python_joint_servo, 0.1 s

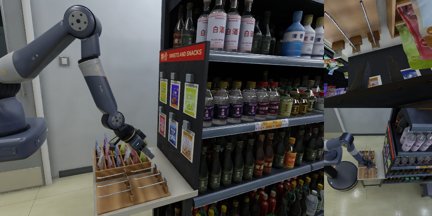R joints 17 62 98 -35 -24 16, 584 -104 842, 67 4 -74, -7 100 0, 37. Torso joints 583. Camera 370 -758 1203, 37 90 -22, 93 -37 3
arm.servo_j([0.294, 1.082, 1.718, -0.607, -0.427, 0.284])
arm.gripper.move(0.037)
torso.move(0.583)

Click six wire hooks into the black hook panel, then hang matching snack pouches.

arm.servo_j([0.295, 1.117, 1.705, -0.576, -0.448, 0.250])
